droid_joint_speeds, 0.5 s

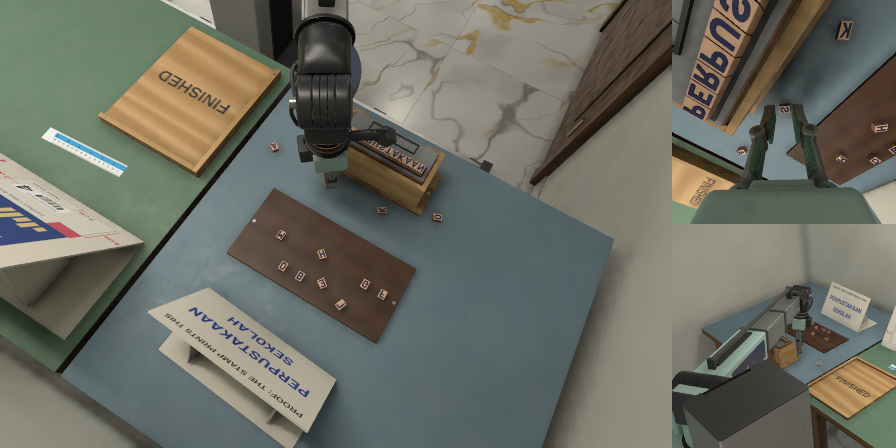R joints 59 84 156 149 5 -88 82, 447 -629 43, 4 11 -99, 62 -78 -6, 22. Torso joints 644. Camera 603 -979 743, -13 36 -92, 86 50 7

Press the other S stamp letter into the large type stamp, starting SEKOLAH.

[0.00, -0.01, 0.002, 0.002, 0.00, 0.01, -0.04, 0.77, 0.000]
